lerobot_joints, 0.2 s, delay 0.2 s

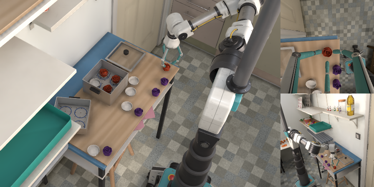R joints 60 93 -94 127 69 -62 -98, 333 -468 70, 0 1 -100, -74 68 0, 45, tips 0 -29 199, 25 14 200, -25 15 200. Torso joints 439. Base. Camera 53 949 1640, 17 -58 -79, -92 -38 8
{"j1.pos": 60.1, "j2.pos": 92.7, "j3.pos": -94.1, "j4.pos": 127.2, "j5.pos": 68.6, "j6.pos": -62.2, "j7.pos": -97.7, "grip.pos": 26, "thumb_x.pos": 0.0, "thumb_y.pos": -29.2, "thumb_z.pos": 199.4, "index_x.pos": 24.9, "index_y.pos": 14.5, "index_z.pos": 199.9, "middle_x.pos": -25.2, "middle_y.pos": 14.7, "middle_z.pos": 199.8, "t1.pos": 439.1, "forward.pos": 0.0, "left.pos": 0.0, "turn_left.pos": 0.0}

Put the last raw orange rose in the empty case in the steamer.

{"j1.pos": 59.1, "j2.pos": 91.9, "j3.pos": -94.9, "j4.pos": 126.2, "j5.pos": 67.5, "j6.pos": -60.9, "j7.pos": -97.2, "grip.pos": 30, "thumb_x.pos": 0.0, "thumb_y.pos": -32.2, "thumb_z.pos": 199.4, "index_x.pos": 27.9, "index_y.pos": 16.5, "index_z.pos": 199.9, "middle_x.pos": -28.2, "middle_y.pos": 16.7, "middle_z.pos": 199.8, "t1.pos": 439.1, "forward.pos": 0.0, "left.pos": 0.0, "turn_left.pos": 0.0}
